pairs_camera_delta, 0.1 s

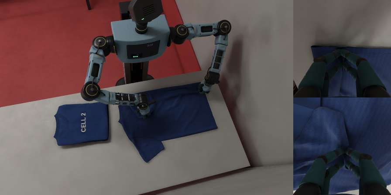R -15 114 1387, 6 44 89, 52 75 -41, 0, tips 18 -2 130, 19 10 133, -19 14 130, -19 -2 130. L 415 -50 1482, -5 37 93, 23 91 -35, 0, tips 19 2 131, 19 -7 132, -19 -6 133, -19 9 133. Base. Camera 1362, 5 -37 -93

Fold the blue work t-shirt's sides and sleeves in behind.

R: position x=-1 y=-1 z=+4 thumb thumb_x=+1 thumb_y=+23 thumb_z=-16 index index_x=+0 index_y=-39 index_z=-28 middle middle_x=+0 middle_y=-33 middle_z=-21 ring ring_x=+0 ring_y=+32 ring_z=-26 | L: position x=+0 y=+0 z=+2 thumb thumb_x=+0 thumb_y=-25 thumb_z=-17 index index_x=+0 index_y=+38 index_z=-29 middle middle_x=+0 middle_y=+39 middle_z=-30 ring ring_x=+0 ring_y=-40 ring_z=-29 | base forward=+0 left=+0 turn_left=+0.0
